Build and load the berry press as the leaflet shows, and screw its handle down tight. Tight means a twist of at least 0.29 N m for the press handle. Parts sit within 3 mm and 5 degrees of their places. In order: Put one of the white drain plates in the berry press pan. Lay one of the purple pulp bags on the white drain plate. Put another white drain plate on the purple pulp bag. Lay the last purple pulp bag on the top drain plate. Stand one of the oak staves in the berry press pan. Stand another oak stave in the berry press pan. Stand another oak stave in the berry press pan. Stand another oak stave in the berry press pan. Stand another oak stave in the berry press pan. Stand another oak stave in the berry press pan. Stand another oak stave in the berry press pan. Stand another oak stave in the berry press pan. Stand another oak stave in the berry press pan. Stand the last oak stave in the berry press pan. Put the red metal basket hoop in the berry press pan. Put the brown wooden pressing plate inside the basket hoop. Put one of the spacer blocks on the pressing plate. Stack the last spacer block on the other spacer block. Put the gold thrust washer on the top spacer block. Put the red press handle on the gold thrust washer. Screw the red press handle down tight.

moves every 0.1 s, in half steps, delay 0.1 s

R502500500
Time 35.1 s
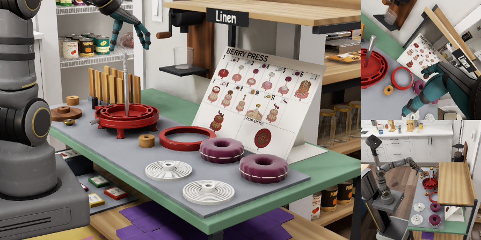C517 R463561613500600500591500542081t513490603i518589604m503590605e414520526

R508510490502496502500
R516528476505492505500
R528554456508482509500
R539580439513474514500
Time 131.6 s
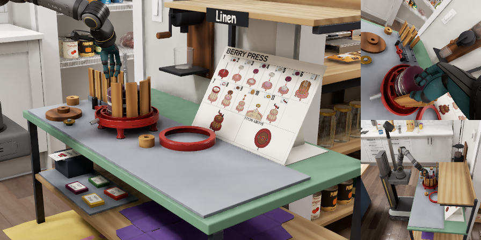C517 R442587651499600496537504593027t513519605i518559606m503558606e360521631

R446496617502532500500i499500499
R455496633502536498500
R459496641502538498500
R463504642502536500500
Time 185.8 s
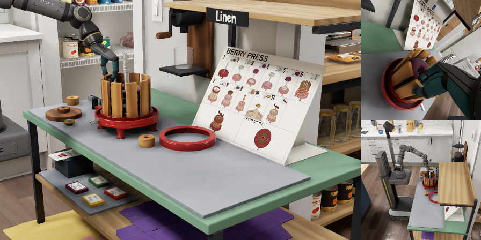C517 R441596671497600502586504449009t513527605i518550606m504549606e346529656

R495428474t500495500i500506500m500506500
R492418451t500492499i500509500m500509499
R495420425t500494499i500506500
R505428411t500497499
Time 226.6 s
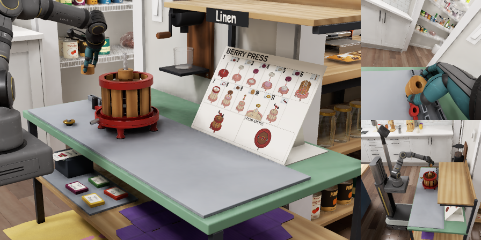C517 R419592707470595504514500599041t513511605i518565605m503564606e373534630

R575412406e528470458
R577416403e529476462
R578420401e532482467
R578422401e535488473
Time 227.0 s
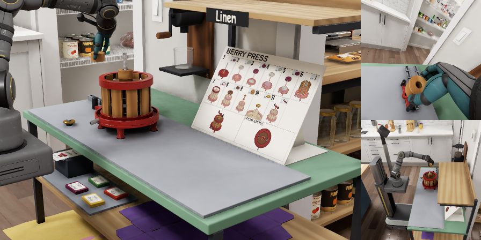C517 R432578691470595504514500599041t513511605i518565605m503564606e378530623

R580426398e540492478
R581434396t499512498e546498483
R583450396e549502488
R582470400e554508493
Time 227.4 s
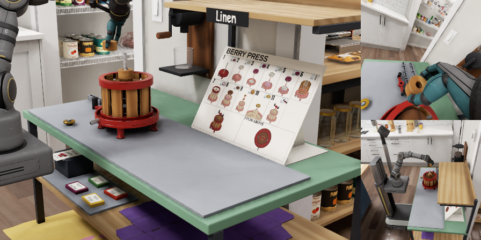C517 R445567674470595504514500599041t512511604i518565605m503564606e385529620

R572486412e551512498
R556496432t501510499i500495499
R536500456t501508500i500496500m501496499
R518502478
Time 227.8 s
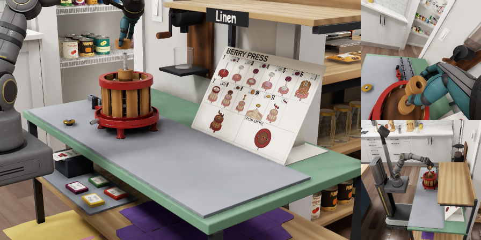C517 R455566662469595504514500599042t513510604i518565605m503564606e392531619

Rt500509500
Rt500511499i499495500m500495499
Rt500510499
Rt500509499i499496499m500496499
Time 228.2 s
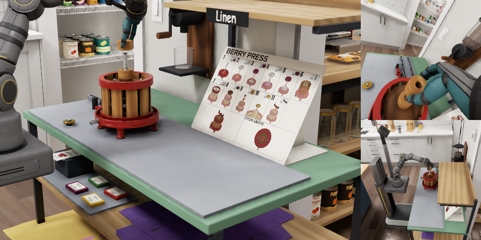C517 R456566661469595504514500599042t513511605i517565606m504564606e393531619

hold
hold
R500510502498500498500
R499522504497500495500t501510499i500494500m500495499
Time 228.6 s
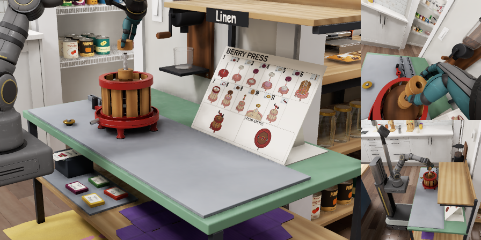C517 R456566661470595504514501599042t513511605i517565605m503564606e393531619

R499534504t501512498
R500542502i500493499m500494498
R500556500t500510499i500494499m501495499
R502566500t500508499i500495499
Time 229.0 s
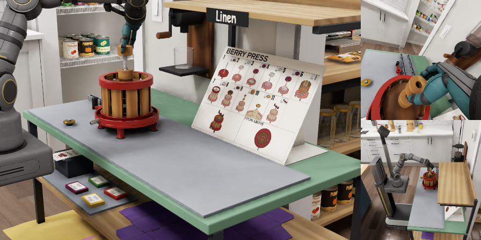C517 R456573662472596503514501599041t513511604i518565605m503564605e392531620

R502562498i500496500
R502546498t500507500i500497500m500497499e498506513
R500528498t500502500i500499500m500499500
R500514500t500499500i500501500m500501500
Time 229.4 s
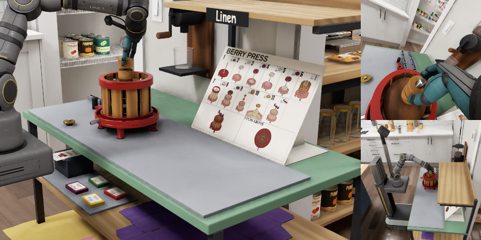C517 R456582661472596503514501599042t513510604i518565606m504564606e392531621

Rt500499500m500501500
Rt500499500i500502500m500502500
Rt500498500i500503500m500503500
Rt500495500i500506500m500507500
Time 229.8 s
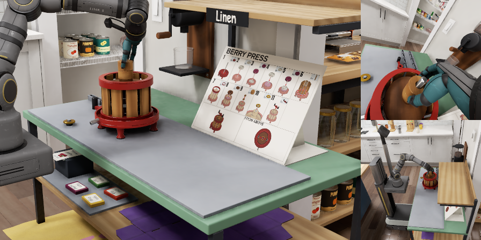C517 R456582662472596503514501599046t513508604i518568606m504567606e391532622

Rt500492500i500509500m500510500
Rt500495500
hold
R506488499
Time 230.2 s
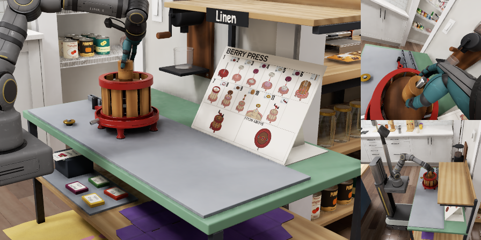C517 R456582662472596503514501599062t513502605i518576606m504576606e391532622

R512468498
R508456498t500504500i500496500m500496500
R496460499500498498500t500505500i500499500m500499499
R464478505499492496500t500502500m500499500
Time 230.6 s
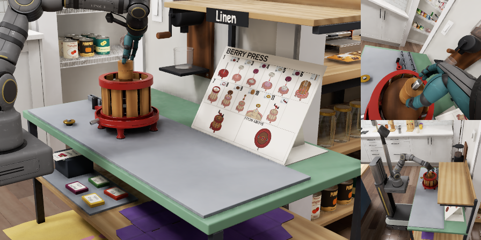C517 R456577661472596502513502599057t513504605i518574606m504574605e392531621

R425494511500486492500t500502500i500499500m500499500
R389512516500478490500t500506500i500496500m500497500e420456436
R369528516500472488500t500501500i500501500m499500500e422452405
R369552516498468488500t500504500i500498500m500498500e450460390
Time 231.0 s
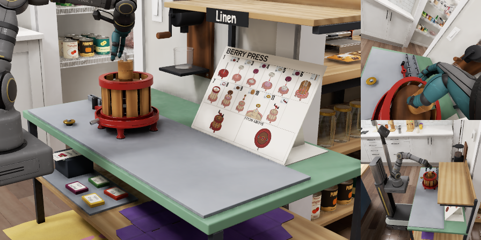C517 R442578664478597500503501600052t513508605i518573606m503573605e381525612

R379578516498466488500t500498500i500500499m500499500e490470380
R389600518497464486500i500499500m500499500e517484401
R400612520499464486500
R410618520501468485500m500501500
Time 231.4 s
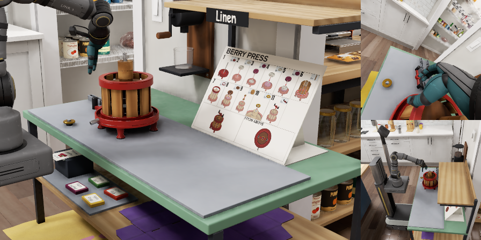C517 R423592666485599495484503599053t513507605i518573606m503572605e381521595

R419622522505470485500t500499500
R429624520507474484500e463508569
R436620519509476484500e459514582
R450606514509482486500
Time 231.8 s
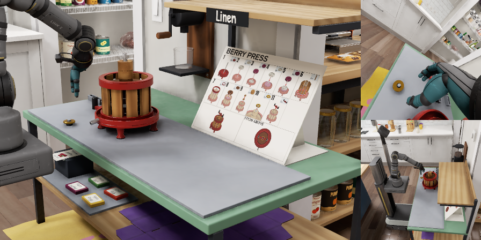C517 R410613670495600497468502595054t513506605i518573606m503573605e376522604

R464582511508488490500
R479554506505492493500
R490528502
hold
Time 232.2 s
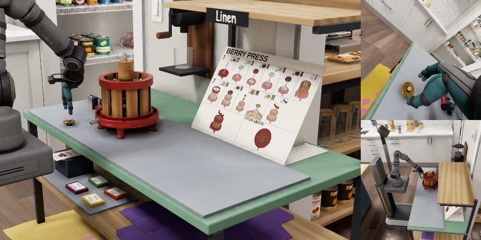C517 R405624671500600500463501593054t513506605i518573606m503573605e373524612

hold
hold
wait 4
R500520502
R501540504
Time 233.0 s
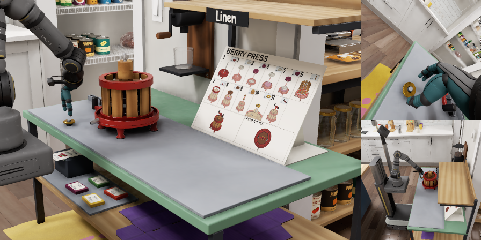C517 R405625671500600500463500593054t513506605i518573606m503573605e373525613

R501550504
R502546502t500502500i500499500m500497500
R502530500t500505500i500496500m500495500
R502518498m500495500
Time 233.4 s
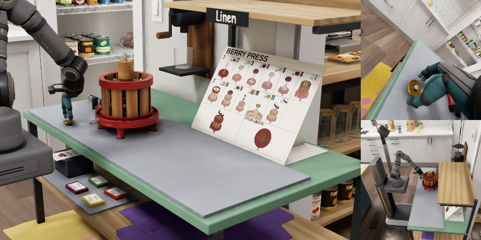C517 R405632672500600500463501593050t513508605i518571606m503570605e372528621

Rt500504500i500496500m500495500
Rt500504500i500496500m500495500
Rt500504500i500495500m500495500
Rt500504500i500495500m500495500
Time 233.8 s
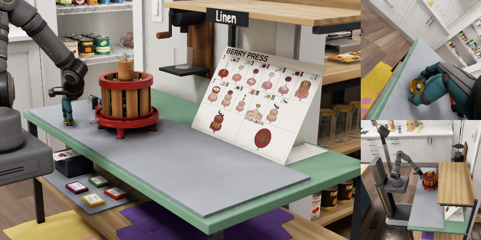C517 R405633672500600500463500593039t513513605i518566606m503564605e372529621

Rt500504500i500494500m500495500
Rt500504500i500494500m500497500
Rt500501500i500498500m500499500
Rt500506499i500497499m500498499
Rt500509499i499495499m500497499
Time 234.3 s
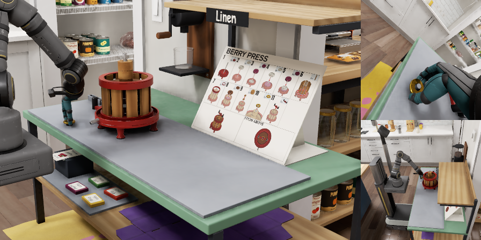C517 R405633672500600500463500593035t513514605i518562606m503562606e372529621

hold
R502494500m500496499
R502488500t500507499m500497499
R502480500i500495499
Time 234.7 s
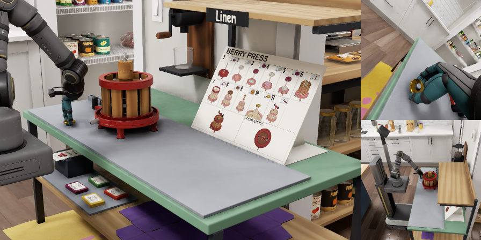C517 R405633672500600500463500593034t513515605i517562606m503561605e372528621

R502478500
R500476500
R500476500
R505470497
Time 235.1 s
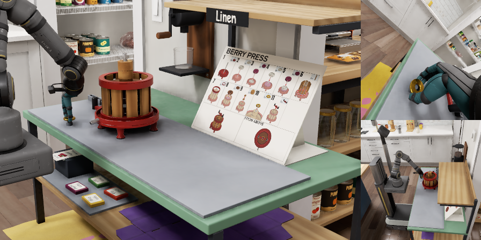C517 R405630672500600500463500593034t513515605i518561606m503561605e373526617

R511460494e502486467
R523438491e508482449
R534412485500498502500e518476427
R547392480
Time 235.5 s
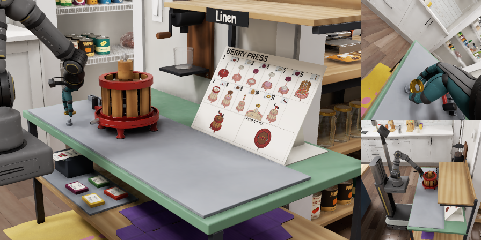C517 R407622671500600500463500593034t513515605i518561606m503561605e374523609

R554380475500496500500
R558378474t501509498
R562376473i500495499
R569378476498498500500t501510498m500497499
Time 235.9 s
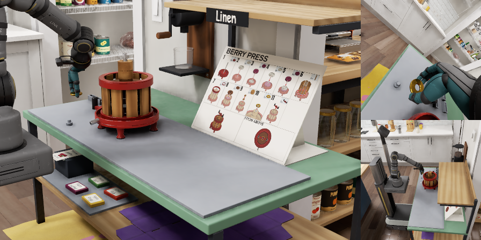C517 R415603668500600500461500592034t513515604i518561605m503561605e383521591

R575382479498496500500t500509499i500494499m500496499
R582386482
R589392484500494500500e463510622
R597400487
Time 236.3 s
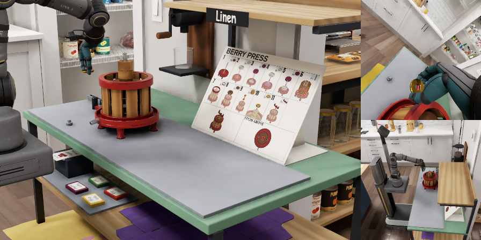C517 R428584664500600499460500591033t513515604i518561605m503561605e380521596

R604412490500492500500
R608434491
R606460491500494502500
R592486492500494502500
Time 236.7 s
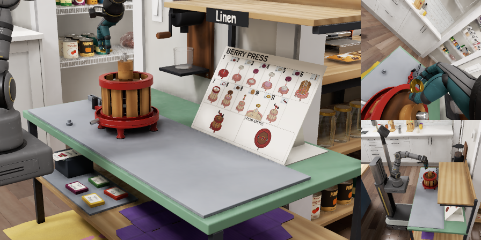C517 R444569662501600499457501590033t513515605i518561605m503561605e386528617

R568504493
R542510496
hold
R508502498502500500500t500508499i499496499m501497500
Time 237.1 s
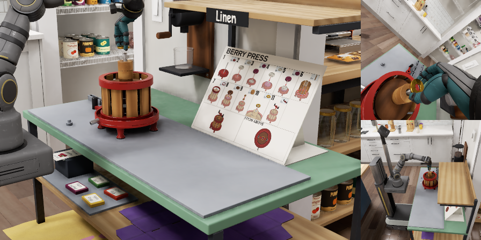C517 R455569661500600499455501589033t513515605i518561605m503561605e395532621

R502502500t500507499
hold
hold
hold
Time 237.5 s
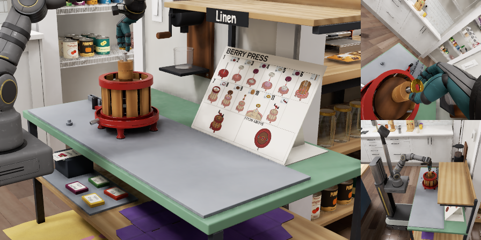C517 R455569661500600500455500589034t513515604i517561605m504561606e395532621

hold
R498506500501500496500
R496516499502500491500
R496528499
R498534498
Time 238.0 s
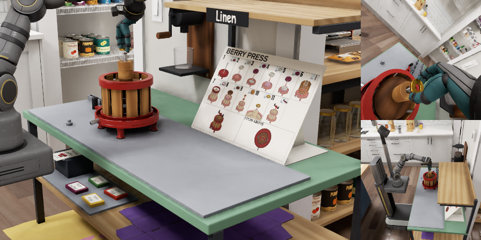C517 R455571661503600500455501589034t513515604i517561605m504561606e393531620

R500536500e494504509
R500532500t500505499i500497499m500498499
R502524500t500502500i500499500m500499500
Rt500499500i500501500m500501500
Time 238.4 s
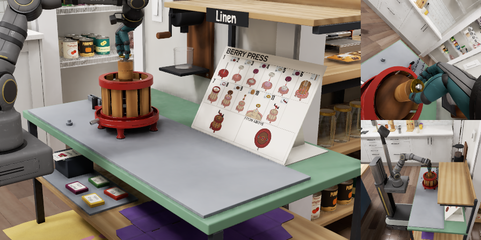C517 R455576661504600501455501589034t513515604i517561605m504561606e392532621

Rt500499500i500502500m500501500
R500502498t500498500i500502500m500502500
Rt500498500i500503500m500503500
Rt500495500i500506500m500508500
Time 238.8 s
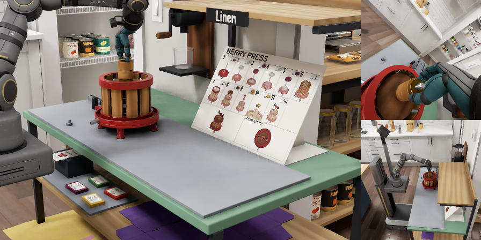C517 R455577661504600501455501589037t513513605i518563605m504562605e392532621

Rt500492500i500509500m500513500
Rt500494500m500513500
R502500500t500497500m500505500
R502496500m500499500
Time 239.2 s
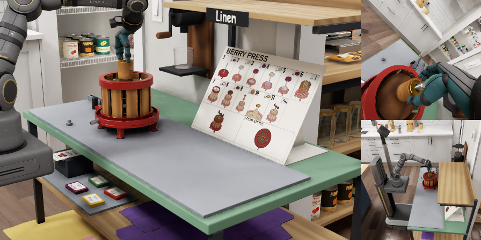C517 R455578661504600501455501589055t513506605i518572605m503575605e391532621

R502476500
R500452502
R494440509
R484444520
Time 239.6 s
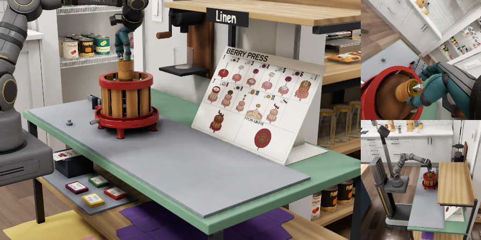C517 R455573661504600501455501589054t512506605i518573605m503573606e392531621

R465466542
R452488558e469494506
R455508560
R467520547
